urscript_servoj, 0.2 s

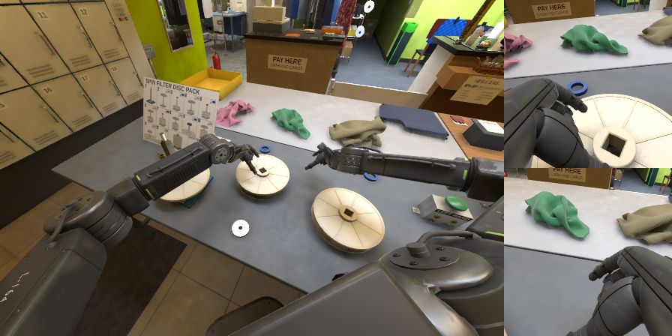R joints 29 93 -52 121 27 -44 128, 487 -416 84, 46 35 -81, 60 -80 0, 50, tips 13 -4 105, 13 82 105, 5 36 62, -9 34 55, -18 33 50. L joints 73 3 -82 71 70 -41 51, 542 -205 96, -27 -51 -82, -88 47 0, 50, tips 13 4 105, 13 -82 105, 5 -36 62, -8 -33 55, -18 -33 50. Torso joints 689. Base. Head -21 46. Camera 128 -31 540, 64 -25 -72, -36 -93 0
servoj([0.5099, 1.6196, -0.9091, 2.1114, 0.4749, -0.7707, 2.2272]) # right
rq_move(96) # right
set_thumb([0.013, -0.004, 0.105]) # right
set_index([0.013, 0.082, 0.105]) # right
set_middle([0.005, 0.036, 0.062]) # right
set_ring([-0.009, 0.034, 0.055]) # right
set_little([-0.018, 0.033, 0.050]) # right
servoj([1.2701, 0.0524, -1.4357, 1.2356, 1.2297, -0.7192, 0.8885]) # left
rq_move(95) # left
set_thumb([0.013, 0.004, 0.105]) # left
set_index([0.013, -0.082, 0.105]) # left
set_middle([0.005, -0.036, 0.062]) # left
set_ring([-0.008, -0.033, 0.055]) # left
set_little([-0.018, -0.033, 0.050]) # left
set_torso([0.689])
set_base([0.000, 0.000, 0.0000])
set_head([-0.3652, 0.8071])

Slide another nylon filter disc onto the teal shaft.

servoj([0.4827, 1.7257, -0.9761, 2.0543, 0.4202, -0.7547, 2.4366]) # right
rq_move(97) # right
set_thumb([0.012, -0.003, 0.105]) # right
set_middle([0.005, 0.037, 0.062]) # right
set_ring([-0.009, 0.033, 0.056]) # right
set_little([-0.018, 0.033, 0.049]) # right
servoj([1.2734, 0.0505, -1.4462, 1.2313, 1.2319, -0.7090, 0.8928]) # left
rq_move(96) # left
set_index([0.013, -0.081, 0.105]) # left
set_middle([0.005, -0.036, 0.061]) # left
set_base([0.000, 0.000, 0.0001])
